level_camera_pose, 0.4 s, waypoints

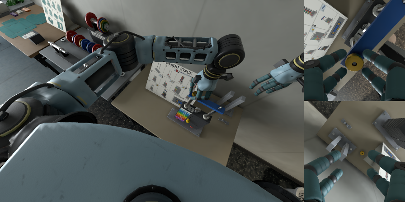R 498 391 255, 0 100 0, -98 0 -18, 44, tips 18 -30 131, 19 30 131, -19 30 131, -19 -30 131. L 208 412 243, 0 100 0, 4 0 -100, 26, tips 19 21 131, 19 -21 131, -19 -21 131, -19 21 131. Base. Camera 783, 0 90 44, 100 0 0
R625598314500600500402500482044t500500500i500500500m500500500r500500500 L552603311500600500504500400026t500500500i500500500m500500500r500500500 B500500500

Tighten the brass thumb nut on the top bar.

Rr500500499 L552603311500600500585500447026t500499500
